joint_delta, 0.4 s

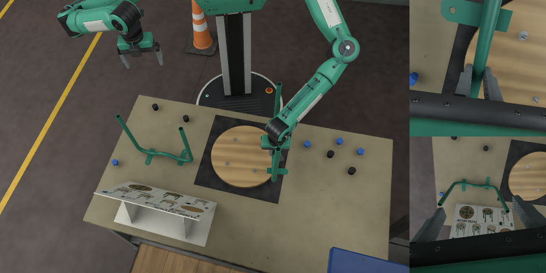R joints 78 64 -53 121 -81 115 -123, 461 -334 533, 0 0 -100, 0 100 0, 110. L joints 61 23 -90 69 69 -71 43, 637 127 90, -1 0 -100, -13 -99 0, 18. Torso joints 773. Base. Camera 1279 -26 1431, -48 -9 -87, 2 99 -12

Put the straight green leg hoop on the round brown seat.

R501497499501500501503500 L501502501502501499499490 B471430524
